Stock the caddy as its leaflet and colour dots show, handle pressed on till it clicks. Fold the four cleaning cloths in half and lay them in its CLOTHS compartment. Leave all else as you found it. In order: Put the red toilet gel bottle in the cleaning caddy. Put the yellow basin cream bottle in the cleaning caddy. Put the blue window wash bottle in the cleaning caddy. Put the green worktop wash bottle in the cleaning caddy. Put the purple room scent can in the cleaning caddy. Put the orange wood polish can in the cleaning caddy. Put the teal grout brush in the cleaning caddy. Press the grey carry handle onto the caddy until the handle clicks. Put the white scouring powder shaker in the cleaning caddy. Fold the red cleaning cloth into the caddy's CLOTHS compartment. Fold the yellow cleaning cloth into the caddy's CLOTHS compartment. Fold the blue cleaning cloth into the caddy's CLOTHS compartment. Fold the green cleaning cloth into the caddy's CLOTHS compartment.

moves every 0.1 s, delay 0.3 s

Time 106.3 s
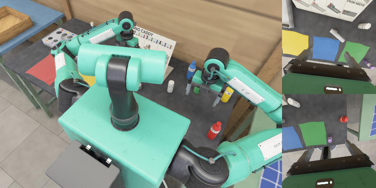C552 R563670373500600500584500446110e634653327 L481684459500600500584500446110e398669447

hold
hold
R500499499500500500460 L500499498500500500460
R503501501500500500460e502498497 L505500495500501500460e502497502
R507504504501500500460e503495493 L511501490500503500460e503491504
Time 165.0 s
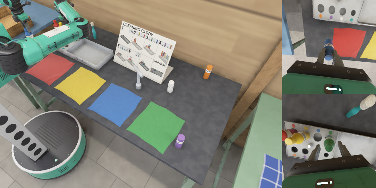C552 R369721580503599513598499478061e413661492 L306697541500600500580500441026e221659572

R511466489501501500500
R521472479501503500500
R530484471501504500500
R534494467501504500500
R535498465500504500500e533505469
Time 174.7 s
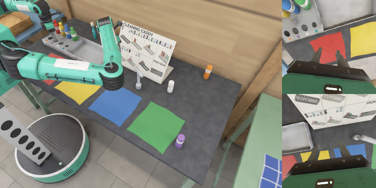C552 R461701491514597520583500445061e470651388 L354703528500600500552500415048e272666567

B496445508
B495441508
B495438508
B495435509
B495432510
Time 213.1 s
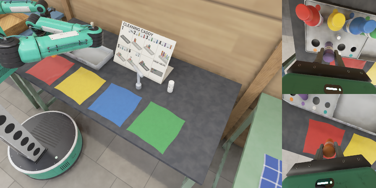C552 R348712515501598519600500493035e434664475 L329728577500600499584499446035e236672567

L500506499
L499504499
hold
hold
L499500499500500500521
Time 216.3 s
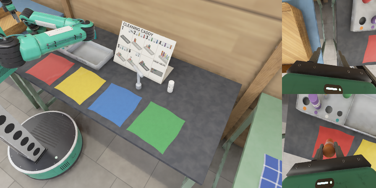C552 R332712531502598518600500493035e420665491 L261707591500600500567500426056e179655550

R468499532 L493498501
R468499532
R472499533
R478500536
R494503539 L501498498
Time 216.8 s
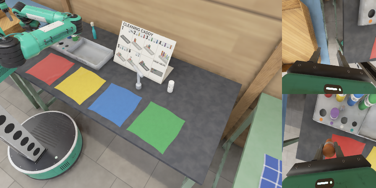C552 R314712550502598518600499492035e401664505 L250705593500600500564500423056e171652544

R509505541
R517506542e492504502
R518508541
R516513534
R512517525501501500500
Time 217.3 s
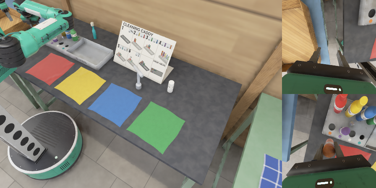C552 R310714572502598518600500492035e387662512 L250705593500600500564500423056e171652544

R507517512
R504513503
R502507499
hold
hold
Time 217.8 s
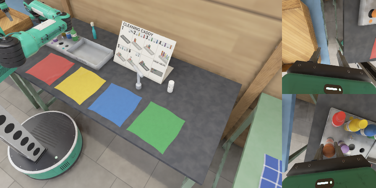C552 R315722585502598518600500491035e383665513 L250705593500600500564500423056e171653544

hold
R502501499
R503504500
R502505500
R501504499
R500504498
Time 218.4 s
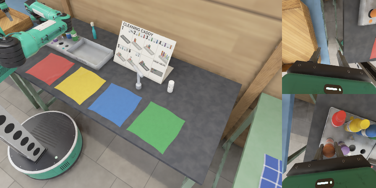C552 R316724586502598518600500491035e383666512 L250705593500600500564500423056e171653544

R501504498
R501504499
R501505499
R500508498
R500509498
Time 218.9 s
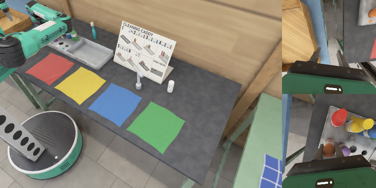C552 R316727586502598518600500491035e383667512 L250705593500600500564500423056e171653544

R500510498
R500511499
R501510499
R501509499
R501507498
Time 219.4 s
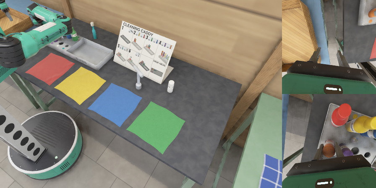C552 R316733586502598518600500491035e382670512 L250705593500600500564500423056e171653544

R500504498
hold
hold
R501503499499500500517
hold
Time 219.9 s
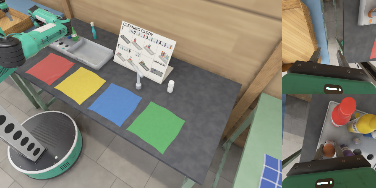C552 R316736586502598519600500491035e381672511 L250705593500600500564500423056e171653544

hold
hold
hold
hold
hold
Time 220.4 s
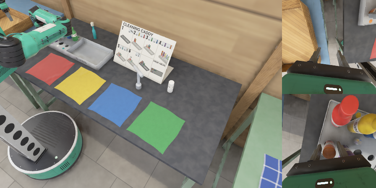C552 R316737586502598518600500491052e381672511 L250705593500600500564500423056e171653544

hold
R500492498
R500484498
R500473498
R500464498
R500456498e502482504
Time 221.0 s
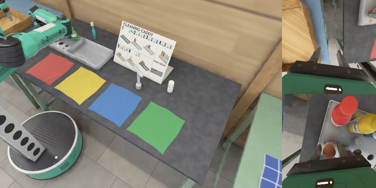C552 R316736586502598518600500491052e381672511 L250705593500600500564500423056e171653544

R501453497
R509456497
R519462498500502500500
R533477498500504500500
R545490499500504500500
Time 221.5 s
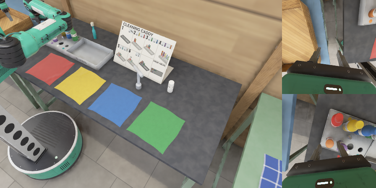C552 R316716585502598518600500491052e384662513 L250705593500600500564500423056e171653544

R550497499499504500500
R550498499499505500500
R549498499500505500500
R550498499500505500500e526502485
R550498500500505500500e524505484
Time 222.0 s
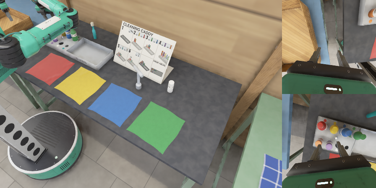C552 R335705585503598518599500485052e398656508 L250705593500600500564500423056e171653544

R549499501500505500500e521501486
R548502506500504500500e515499490
R547504512500504500500e509502493
R546506516500504500500
R545507517500503500500
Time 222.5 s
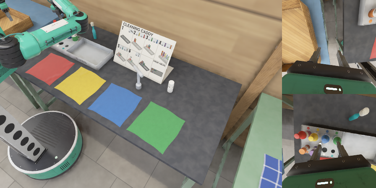C552 R362705585504598517597500475052e413656499 L250705593500600500564500423056e171653544

R545508517500503500500
R544508517501504500500
R541506516501503499500
R536505514501503499500
R526504510
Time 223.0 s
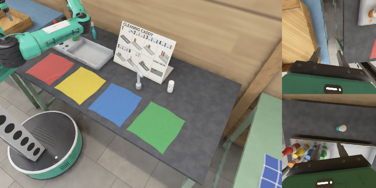C552 R388709593505599516595501469052e416657496 L250705593500600500564500423056e171653544

R516502505
R508500502
R503499499500501500500
hold
hold
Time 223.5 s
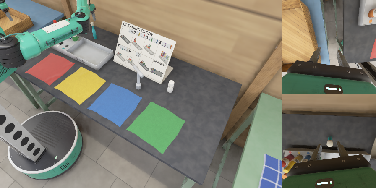C552 R405712600506599516594500465052e414657498 L250705593500600500564500423056e171653544

R500503499
R500508499
R500515498499500500500
R500520498
R499523499499500500500
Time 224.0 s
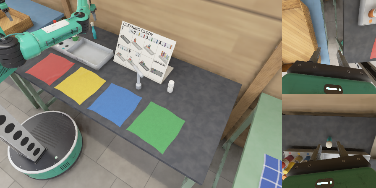C552 R405713600506599516593500464052e413657498 L250705593500600500564500423056e171653544

R499521499499500500500
R499516498
R501510498
R501504498500500500500
hold
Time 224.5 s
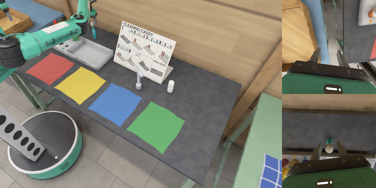C552 R405724600506599514593500464052e410662500 L250705593500600500564500423056e171653544

hold
R500499499500500500460
R500499499500500500460
R500499498500500500460
R500499498500500500474
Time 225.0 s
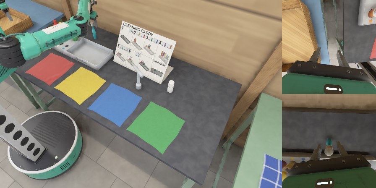C552 R405727600506599513593499464052e409663500 L250705593500600500564500423056e171653544

hold
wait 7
R500498497
hold
R501499498
hold
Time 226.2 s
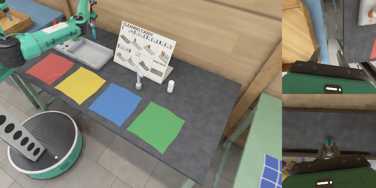C552 R405727600506599513593499464025e409663500 L250705593500600500564500423056e171653544

hold
R500493498
R501487498
R501477498
R500469498
R500463498
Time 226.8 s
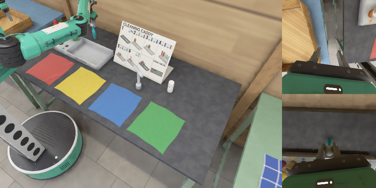C552 R405726600506599513593499464025e410663500 L250705593500600500564500423056e171653544

R498462495
R491471484
R484483472
R480493466
R478498465500499501500
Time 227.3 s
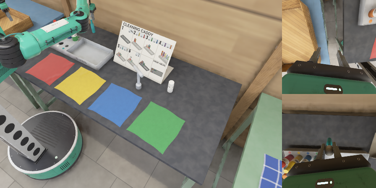C552 R404710599506599513593499464025e413655499 L250705593500600500564500423056e171653544

R477500464
R477500464e514508485
R477500464
R477500464
R477499464
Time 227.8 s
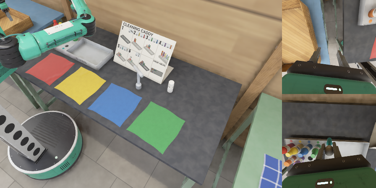C552 R393705583506599514594499465025e425655489 L250705593500600500564500423056e171653544

R476500466
R471501473
R465501482
R461501490
R461502495500499500500
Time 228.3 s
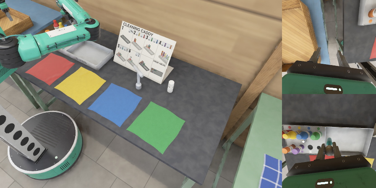C552 R380705564506599515594499465025e431657481 L250705593500600500564500423056e171653544

R466507497
R473512498500500501500
R485513498
R495511498
R500506498
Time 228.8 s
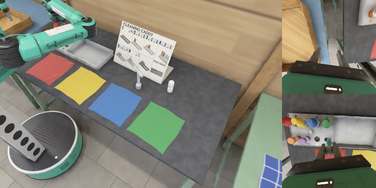C552 R360707560506599514594499466025e424659489 L250705593500600500564500423056e171653544

hold
hold
hold
R501502500
R501505502
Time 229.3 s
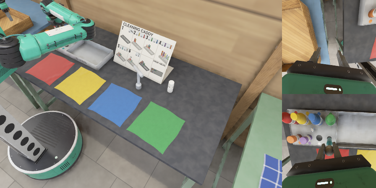C552 R356712560505599514594500465025e422662490 L250705593500600500564500423056e171653544

R501506501
R501506499
R501506498
R500505499
R500505499
R500506498
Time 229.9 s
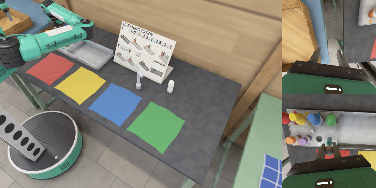C552 R356714561505599514594500465025e421663490 L250705593500600500564500423056e171653544

R501508498
R501510499
R500510499
R500510498
R501510498
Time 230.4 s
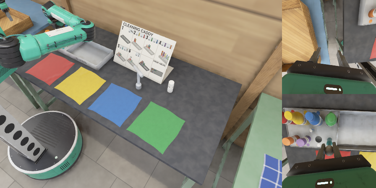C552 R356718561505599514594500465025e421665490 L250705593500600500564500423056e171653544

R501509499
R500507499
R500504499
hold
R501501499
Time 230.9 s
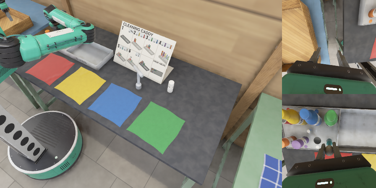C552 R356724561505599514594500465025e421668490 L250705593500600500564500423056e171653544

hold
hold
R501501498501500500531
hold
R501501499500500500500
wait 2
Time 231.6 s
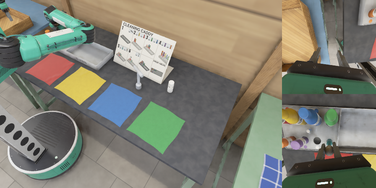C552 R356725561505599514594500466025e420668489 L250705593500600500564500423056e171653544

hold
hold
hold
hold
R500494498
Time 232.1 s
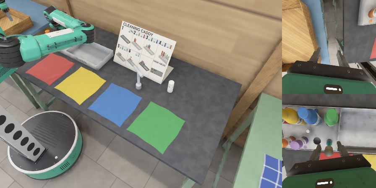C552 R356726561505599514594500466056e420669489 L250705593500600500564500423056e171653544

R500486498
R500475498
R500467497
R505462494
R512463490499501500500e510486494
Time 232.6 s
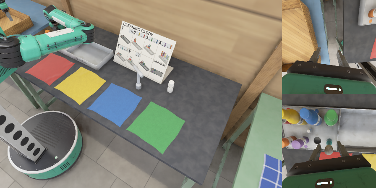C552 R356723561505599514594500466056e421667490 L250705593500600500564500423056e171653544

R524475482498501501500
R534488476498502501500
R538494473498502501500
R538496473498502501500
R538497473497502501500
